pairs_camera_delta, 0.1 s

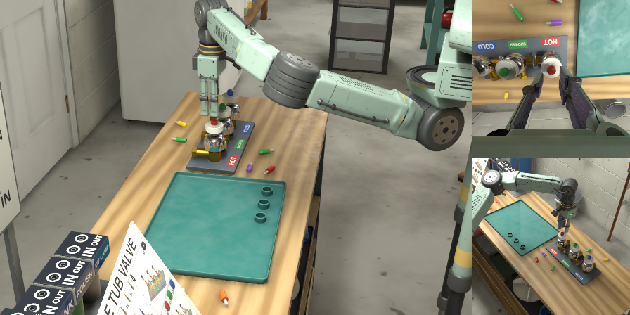R -62 -132 1727, -1 88 47, -26 45 -85, 29. Camera 869, 1 -88 -47

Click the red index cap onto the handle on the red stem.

position x=+20 y=-35 z=-14 rotation rx=-0.1 ry=+0.0 rz=+0.0 grip=+38
